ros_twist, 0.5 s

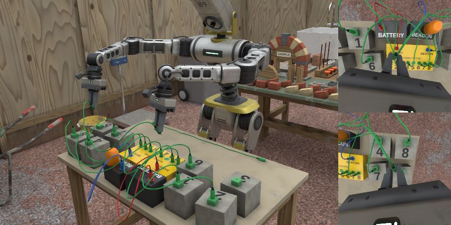R 609 -315 246, 24 4 -97, 30 -95 3, 13. L 607 130 245, 25 -3 -97, -21 -98 -3, 13. Base. Camera 1355 965 724, -65 -67 -35, -70 71 -5

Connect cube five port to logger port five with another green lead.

right_twist: {linear: {x: -0.052, y: -0.065, z: -0.022}, angular: {x: 0.17, y: -0.44, z: -0.07}}
right_gripper: {position: 0.000}
left_twist: {linear: {x: -0.094, y: -0.187, z: -0.046}, angular: {x: -0.13, y: -0.46, z: 0.08}}
left_gripper: {position: 0.000}
cmd_vel: {linear: {x: 0.000, y: 0.000}, angular: {z: 0.000}}
